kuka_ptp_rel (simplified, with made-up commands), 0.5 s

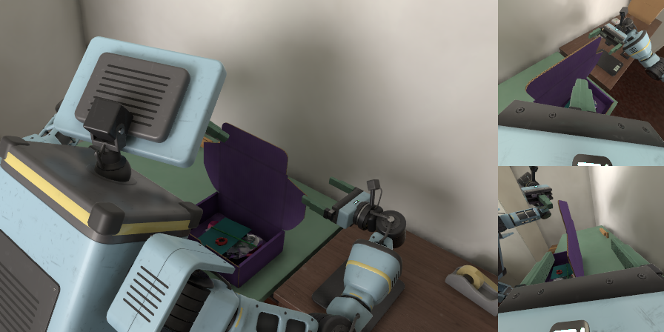R joints 77 36 -23 75 -50 79 -69, 597 -209 250, 6 100 -1, 100 -6 1, 107. L joints 116 44 -60 122 -101 63 25, 504 53 343, 48 -68 -55, -83 -56 -2, 0. Torso joints 374. Base. Camera -308 -692 1000, 65 52 -56, 65 -76 5

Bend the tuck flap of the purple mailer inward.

R: PTP_REL {A1 -0.23, A2 -0.01, A3 -0.01, A4 0.09, A5 -0.03, A6 -0.07, A7 -0.09}
L: PTP_REL {A1 -0.33, A2 -5.27, A3 -0.46, A4 -18.47, A5 3.34, A6 -5.96, A7 -13.56}
L: GRIP(0.4)
SET_torso({t1 1.3})
